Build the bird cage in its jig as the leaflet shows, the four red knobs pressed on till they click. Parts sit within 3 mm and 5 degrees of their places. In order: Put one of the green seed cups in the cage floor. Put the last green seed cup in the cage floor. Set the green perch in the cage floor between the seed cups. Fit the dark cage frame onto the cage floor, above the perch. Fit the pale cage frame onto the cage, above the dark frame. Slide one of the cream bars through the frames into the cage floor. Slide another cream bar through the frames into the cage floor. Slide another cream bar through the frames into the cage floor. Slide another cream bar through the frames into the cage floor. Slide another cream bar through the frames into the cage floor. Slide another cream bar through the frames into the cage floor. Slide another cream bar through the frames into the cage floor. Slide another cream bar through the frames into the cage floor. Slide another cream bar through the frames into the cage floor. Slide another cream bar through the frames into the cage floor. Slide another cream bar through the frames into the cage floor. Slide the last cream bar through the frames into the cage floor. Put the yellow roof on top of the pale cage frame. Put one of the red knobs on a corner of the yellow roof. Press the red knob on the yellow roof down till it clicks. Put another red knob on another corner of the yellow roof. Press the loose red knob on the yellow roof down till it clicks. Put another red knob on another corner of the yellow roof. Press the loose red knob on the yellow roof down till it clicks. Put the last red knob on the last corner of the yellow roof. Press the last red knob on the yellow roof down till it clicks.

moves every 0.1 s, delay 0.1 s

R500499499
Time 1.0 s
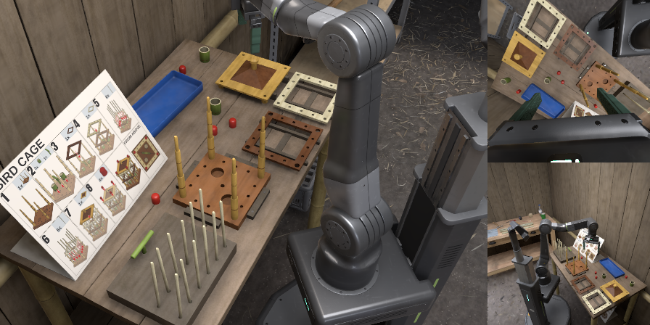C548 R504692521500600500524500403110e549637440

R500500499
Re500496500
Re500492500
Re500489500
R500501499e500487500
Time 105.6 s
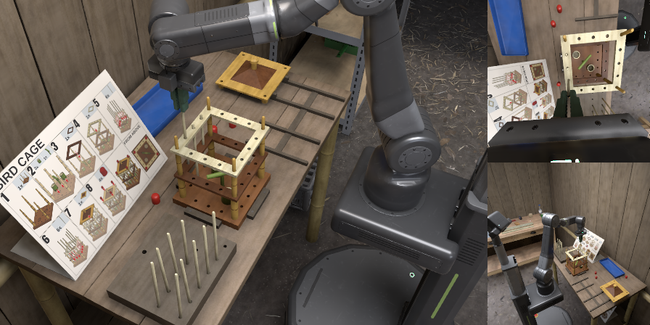C548 R467707473502600501589499454005e552618460

R501533500
R502530500
R502524500
R501517500
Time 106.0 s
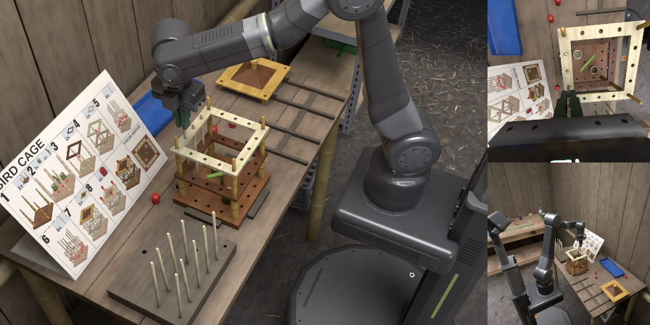C548 R467722473502600501589499454005e547621459

R501512500
R501509500
R502507500
R502505500
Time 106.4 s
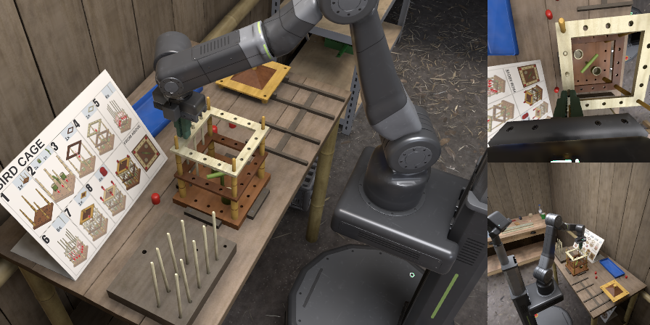C548 R467728473502600501589499454005e544622459

R501503501
hold
hold
R502499500
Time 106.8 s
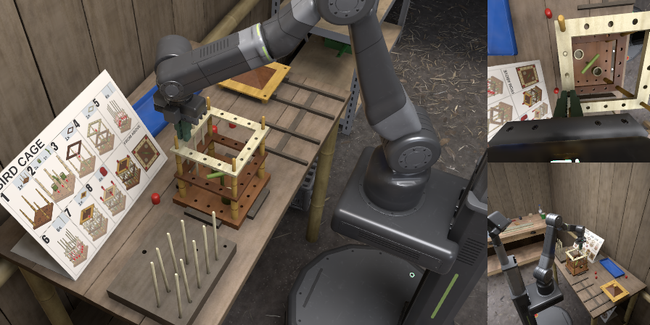C548 R467730473502600501589499454005e544622459

hold
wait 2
R502499500
hold
hold
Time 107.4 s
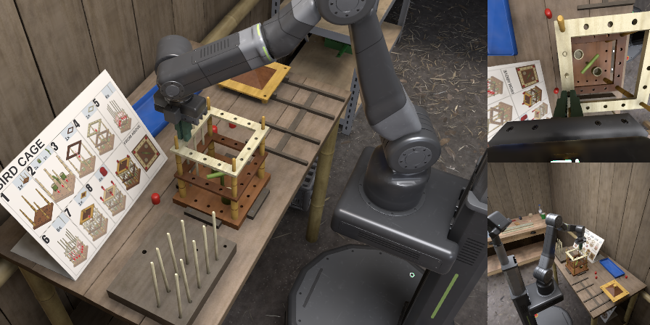C548 R467730473502600501589499454005e544622459

hold
R501499500500500500519
hold
hold
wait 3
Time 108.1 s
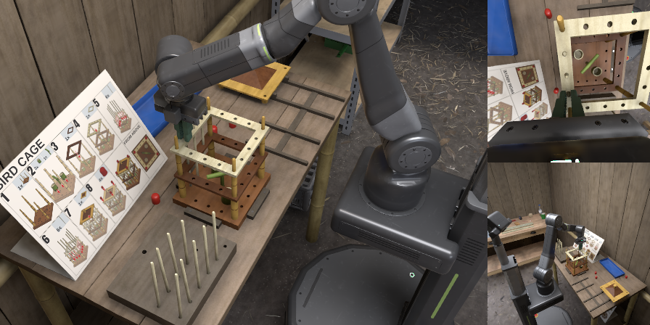C548 R467730473502600502589499454020e544622459

R501497500
R502492500
R502483499
R503474496
